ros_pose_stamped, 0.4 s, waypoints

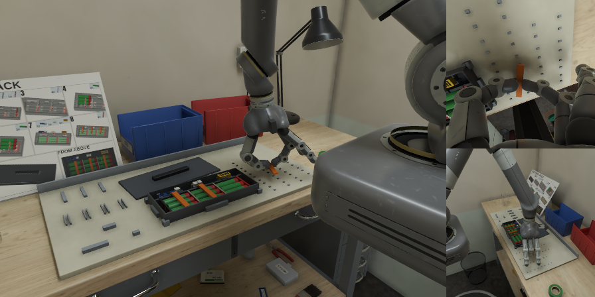R 457 -102 47, -8 -17 -98, -43 -88 19, 5, tips 0 -16 158, 30 107 170, 0 12 160, -30 111 168. Base. Camera -79 515 436, 71 -59 -39, -64 -77 1
pose: {position: {x: 0.4568, y: -0.1022, z: 0.0467}, orientation: {x: 0.970, y: -0.224, z: -0.021, w: 0.094}}
gripper: {position: 0.0046}
thumb: {thumb_x: 0.0000, thumb_y: -0.0163, thumb_z: 0.1581}
index: {index_x: 0.0303, index_y: 0.1069, index_z: 0.1700}
middle: {middle_x: 0.0000, middle_y: 0.0116, middle_z: 0.1599}
ring: {ring_x: -0.0303, ring_y: 0.1106, ring_z: 0.1682}
base: {forward: 0.0000, left: 0.0000, turn_left: 0.000}

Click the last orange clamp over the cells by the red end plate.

pose: {position: {x: 0.4605, y: -0.0317, z: 0.0659}, orientation: {x: 0.988, y: -0.138, z: -0.025, w: 0.065}}
gripper: {position: 0.0000}
thumb: {thumb_x: 0.0000, thumb_y: -0.0134, thumb_z: 0.1566}
index: {index_x: 0.0303, index_y: 0.1003, index_z: 0.1735}
middle: {middle_x: 0.0000, middle_y: 0.0074, middle_z: 0.1578}
ring: {ring_x: -0.0303, ring_y: 0.1083, ring_z: 0.1697}
base: {forward: 0.0002, left: 0.0000, turn_left: 0.000}
